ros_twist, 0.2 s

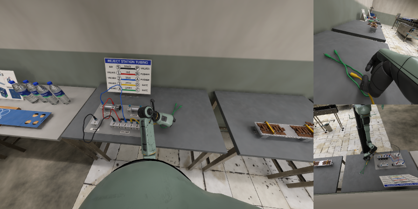R 524 -212 52, 36 -19 -91, -49 -87 -1, 6, tips 22 38 129, 24 74 131, 8 53 89, -13 48 80. Base. Head -15 48. Camera 106 -20 737, 65 -17 -74, -26 -97 0

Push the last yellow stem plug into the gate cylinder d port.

twist: {linear: {x: -0.016, y: 0.003, z: -0.030}, angular: {x: -0.03, y: -0.03, z: -0.12}}
gripper: {position: 0.007}
thumb: {thumb_x: 0.000, thumb_y: 0.000, thumb_z: 0.000}
index: {index_x: 0.000, index_y: 0.000, index_z: 0.000}
middle: {middle_x: 0.000, middle_y: 0.000, middle_z: 0.000}
ring: {ring_x: 0.000, ring_y: 0.000, ring_z: 0.000}
cmd_vel: {linear: {x: 0.000, y: 0.000}, angular: {z: 0.00}}
head: {pan: 0.00, tilt: 0.00}
